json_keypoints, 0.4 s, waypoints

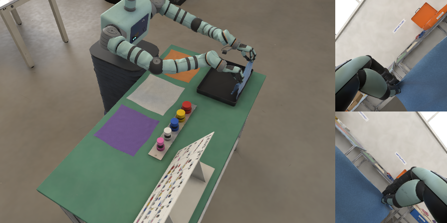R 795 -36 139, 58 1 -81, 81 2 58, 0, tips 13 33 105, 18 43 106, 4 41 106. L 790 161 139, 58 1 -82, -82 -2 -58, 0, tips 11 -30 104, 18 -41 105, 4 -43 105. Base. Camera 982 -1135 1103, -33 56 -76, 87 50 0
{"right": {"points": [725.4, -37.4, 236.4, 787.1, -36.2, 132.9, 803.3, -35.9, 144.6], "thumb": [12.6, 32.6, 105.3], "index": [18.1, 42.5, 105.5], "middle": [3.8, 41.0, 105.8]}, "left": {"points": [721.3, 160.0, 237.0, 782.3, 160.9, 133.2, 798.7, 161.4, 144.8], "thumb": [11.2, -30.1, 104.4], "index": [17.9, -40.5, 104.9], "middle": [3.5, -42.9, 105.2]}, "base": [0.0, 0.0, 0.000]}

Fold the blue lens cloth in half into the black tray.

{"right": {"points": [726.6, -37.5, 218.4, 788.6, -36.3, 115.2, 804.8, -35.9, 126.9], "thumb": [13.4, 46.0, 100.8], "index": [17.4, 34.3, 102.1], "middle": [4.1, 36.0, 103.2]}, "left": {"points": [723.3, 160.1, 218.4, 784.9, 160.9, 114.9, 801.2, 161.4, 126.5], "thumb": [13.6, -41.3, 100.7], "index": [16.9, -34.6, 103.1], "middle": [3.2, -39.1, 104.0]}, "base": [0.0, 0.6, 0.000]}
